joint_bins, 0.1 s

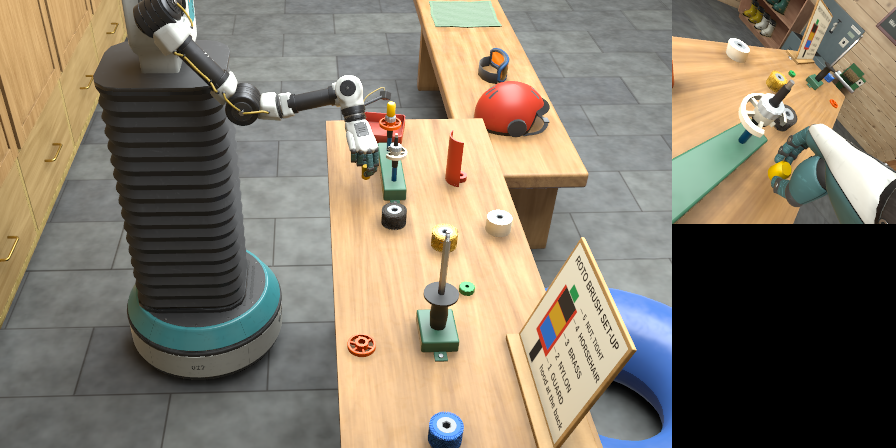R joints 33 2 69 -33 -89 67, 560 -346 964, 0 0 -100, 32 -95 0, 17, tips 15 30 124, 24 61 125, 7 63 125, -10 43 56, -22 42 50. Torso joints 455. Base. Camera 424 -2155 2152, 2 80 -61, 100 -3 0

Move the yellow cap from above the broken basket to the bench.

128 128 120 127 133 136 5 128 128 128 128 128 128 128 128 128 128 128 128 128 128 128 128 128 128 128
